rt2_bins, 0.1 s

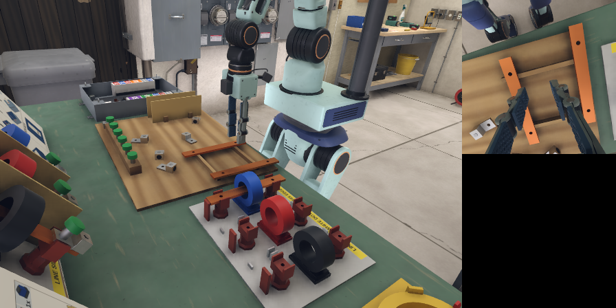R 317 39 92, -1 1 -100, 5 100 1, 42. Base. Camera 816 727 491, -50 -72 -48, -83 55 5

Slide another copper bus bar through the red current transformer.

0 129 118 125 128 128 128 178 128 128 128
